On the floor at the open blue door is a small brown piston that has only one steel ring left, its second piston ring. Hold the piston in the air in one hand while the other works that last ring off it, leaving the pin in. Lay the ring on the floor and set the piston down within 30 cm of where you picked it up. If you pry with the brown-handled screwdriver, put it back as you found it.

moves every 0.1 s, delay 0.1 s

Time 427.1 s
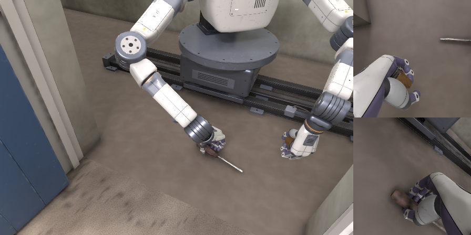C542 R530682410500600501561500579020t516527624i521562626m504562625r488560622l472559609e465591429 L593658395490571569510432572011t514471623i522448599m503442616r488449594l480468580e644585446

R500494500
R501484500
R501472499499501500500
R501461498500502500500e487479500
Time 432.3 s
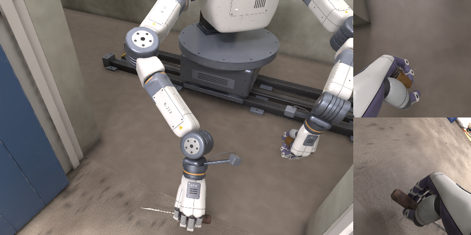C542 R511669333498600501484501401020t515528624i520562626m504562625r488560622l472559609e475583420 L593659395490571569510432572011t514471623i522448599m503442616r488449594l480468580e644585446

R471502483493514501500
R478510487495511501500
R487519492497507501500
R494521496
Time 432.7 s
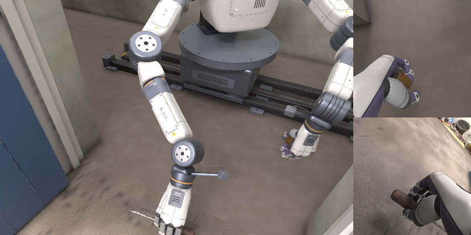C542 R501670326497600493467493406020t515527625i520562626m504562625r488560622l472559609e477587420 L593658395490571569510432572011t514471623i522448599m503442616r488449594l480468580e644585446

R498516498
R500509500
hold
hold
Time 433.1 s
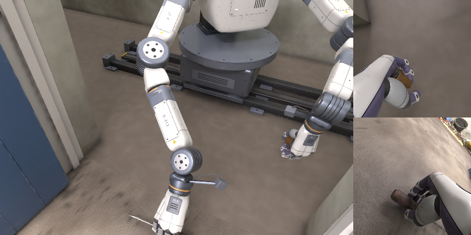C542 R499678325496600492465491407020t515527625i520562626m504562625r488560622l472559609e482591419 L593658395490571569510432572011t514471623i522448599m503442616r488449594l480468580e644585446

R500500500
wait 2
R501500500
R500502500499501500500
R500503500
R500504500
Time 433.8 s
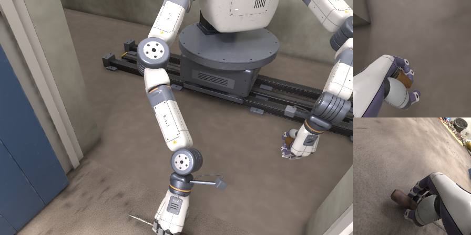C542 R499678325496600492464491407020t515527625i520562626m504562625r488560622l472559609e483591420 L593658395490571569510432572011t514471623i522448599m503442616r488449594l480468580e644585446

R500503500
R499503500
R500503500
R500503500
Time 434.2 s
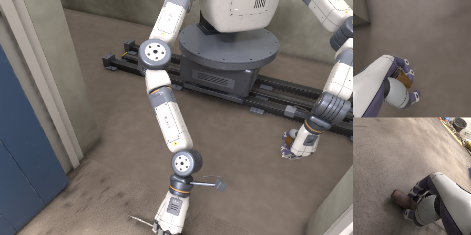C542 R499680325496600492464491407020t515527625i520562626m504562625r488560622l472559609e484592420 L593658395490571569510432572011t514471623i522448599m503442616r488449594l480468580e644585446

R500504500
R500503499
R501503499
R500503500
